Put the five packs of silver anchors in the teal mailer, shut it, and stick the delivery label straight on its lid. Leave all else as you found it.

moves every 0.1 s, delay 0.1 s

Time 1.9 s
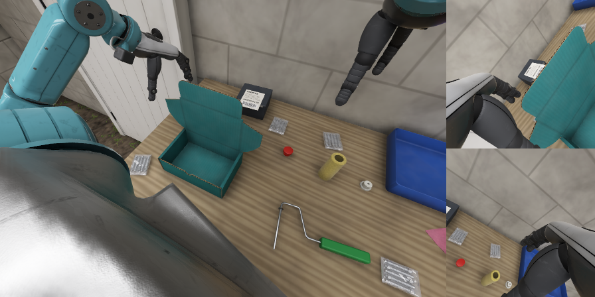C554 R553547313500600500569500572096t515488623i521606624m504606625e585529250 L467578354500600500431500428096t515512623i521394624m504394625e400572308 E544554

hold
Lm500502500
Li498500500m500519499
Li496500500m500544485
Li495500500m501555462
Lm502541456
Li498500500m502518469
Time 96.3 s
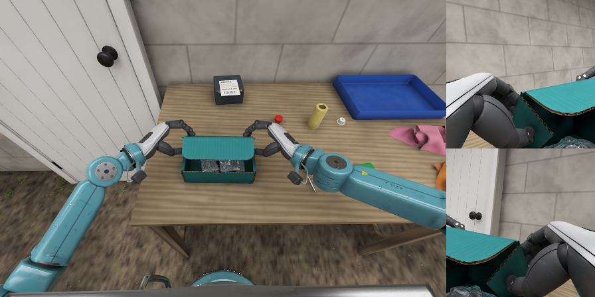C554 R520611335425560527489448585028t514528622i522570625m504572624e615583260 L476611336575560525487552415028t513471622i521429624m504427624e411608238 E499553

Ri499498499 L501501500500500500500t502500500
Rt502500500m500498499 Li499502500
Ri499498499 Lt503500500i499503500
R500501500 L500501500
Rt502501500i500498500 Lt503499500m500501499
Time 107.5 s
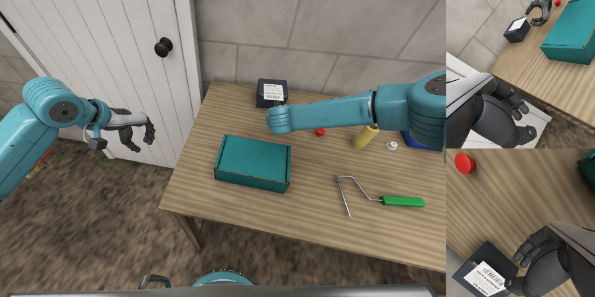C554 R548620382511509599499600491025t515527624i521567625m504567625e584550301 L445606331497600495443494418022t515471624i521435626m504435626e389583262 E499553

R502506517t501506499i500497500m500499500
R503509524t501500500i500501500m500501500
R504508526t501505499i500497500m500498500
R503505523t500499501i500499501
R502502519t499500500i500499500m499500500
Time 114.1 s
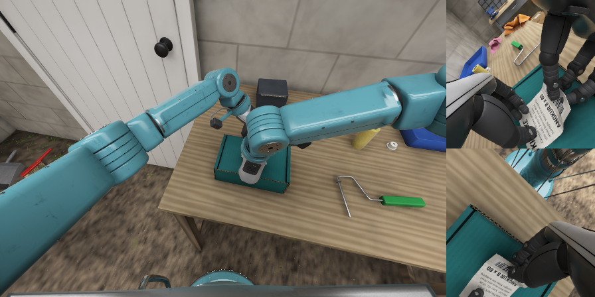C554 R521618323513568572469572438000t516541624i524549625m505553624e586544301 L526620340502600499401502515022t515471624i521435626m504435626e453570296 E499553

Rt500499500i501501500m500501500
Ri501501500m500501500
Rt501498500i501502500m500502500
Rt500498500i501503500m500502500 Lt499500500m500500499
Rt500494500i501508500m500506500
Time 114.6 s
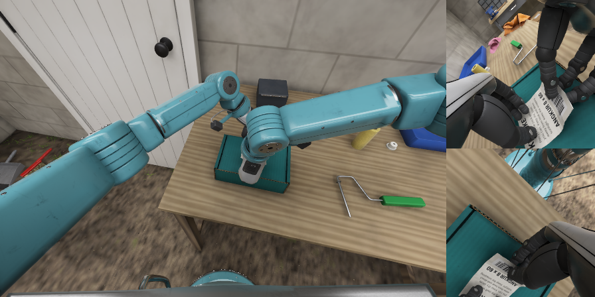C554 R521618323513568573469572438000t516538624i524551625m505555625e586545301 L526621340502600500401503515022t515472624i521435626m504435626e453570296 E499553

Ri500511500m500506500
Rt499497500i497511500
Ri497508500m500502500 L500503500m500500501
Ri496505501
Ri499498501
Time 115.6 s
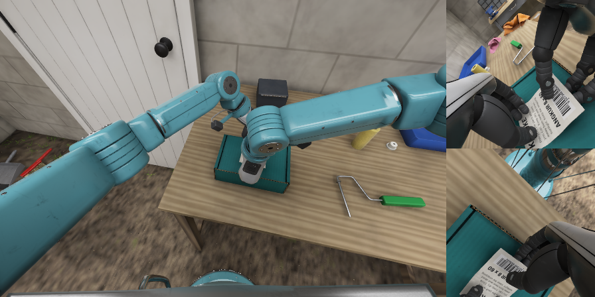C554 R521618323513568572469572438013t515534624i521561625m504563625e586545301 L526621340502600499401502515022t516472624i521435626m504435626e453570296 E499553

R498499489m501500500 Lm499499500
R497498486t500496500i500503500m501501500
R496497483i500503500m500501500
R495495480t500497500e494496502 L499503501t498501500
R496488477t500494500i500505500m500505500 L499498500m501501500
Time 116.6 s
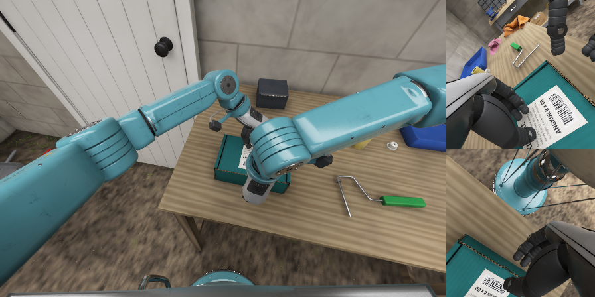C554 R524608306515568572467572439030t515524624i521570625m504570625e589539300 L525618336502600500401502515022t514472624i521435626m504435626e447569297 E499553

R538484492500506499500t500493500i500507500m500507500 L498510491
R537485492500505499500t501498500i500501500m500502500 L499510497
R529488494500504499500t501493500i500506500m500506500 L500506500
R519492498499504499500t500490500i500509500m500509500 L500501499
R509496501t500491500 L500496499500500500500
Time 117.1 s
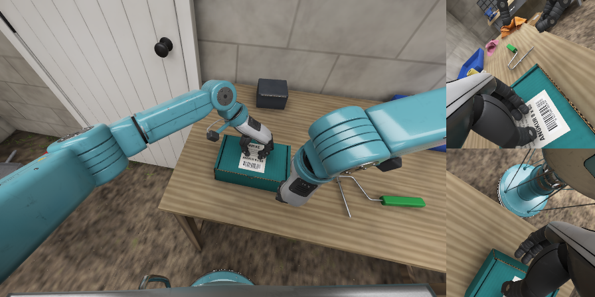C554 R543600302522568570461572442045t515517625i521577625m504577625e609534288 L524621332502600500401503515022t515472624i521435626m504435626e443572297 E499553

L499491498t501499500
R500500500500500500500 L497490490
L496494483
L496501482
L496506485
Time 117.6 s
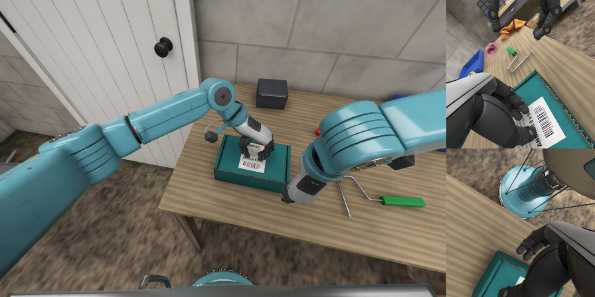C554 R545599302523568569461572442059t515509624i521584625m504584625e609534288 L523618327502600500401502515022t515472624i521435626m504435626e438573296 E499553

L498509491
L499509497
L500506500
L500501500
L500492500
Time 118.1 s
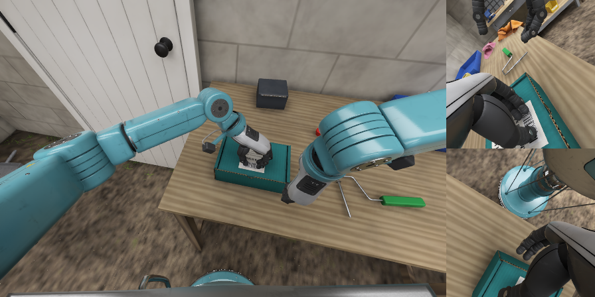C554 R545599302523568569461572442059t515509624i521584625m504584625e609534288 L522621324502600500401503515022t515472624i521435626m504435626e437575295 E499553

L499482500500499500500t500503500i500498500m500497500
L490473502500497500500t500504500i500496500m500496500
L479468504500494499500t500502500i500498500m500498500
L467469506500491499500t500506500i500494500m500494500e464487500
L459472507500489499500t500502500i500498500m500498500e459487497
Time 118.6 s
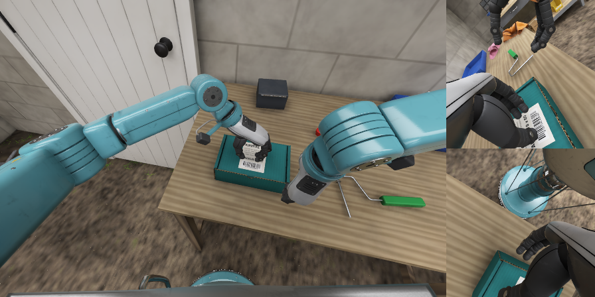C554 R545599302523568569461572442059t515509624i521584625m504584625e609534288 L516610325503600500400503509028t515475624i521432626m504432626e427570296 E499553

L457474507499489499500t500507500i500493500m500493500e458489493
L459476507499489499500t500502500i500499500m500499500e463490491
L468481506500491499500t500507500i500494500m500494500e472491492
L478487504500494499500t500510500i500490500m500490500
L489494502t500510500i500490500m500490500
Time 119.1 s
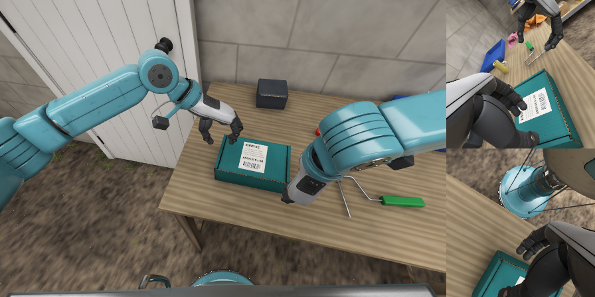C554 R545599302523568569461572442059t515509624i521584625m504584625e609534288 L497598329505600501401505490042t515482624i521425626m504425626e410565292 E499553

Lt500507500
hold
hold
hold
hold
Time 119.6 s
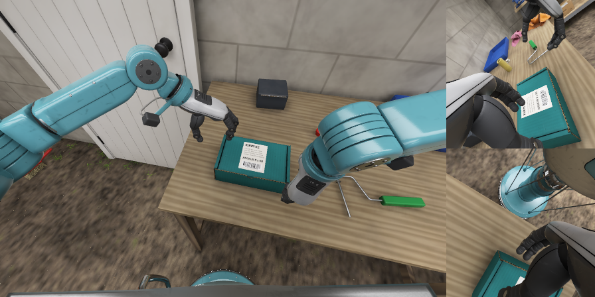C554 R545600302523568569461572442059t515509624i521584625m504584625e609534288 L495597329506600501401506489059t515491625i521416626m504416626e409565292 E499553

hold
hold
hold
hold
hold
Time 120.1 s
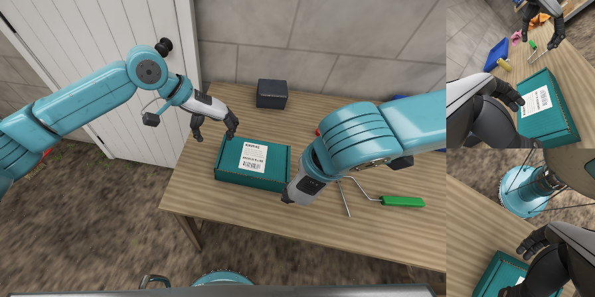C554 R545600302523568569461572442059t515509624i521584625m504584625e609534288 L495597329506600501401506489059t515491625i521416626m504416626e409565292 E499553

done
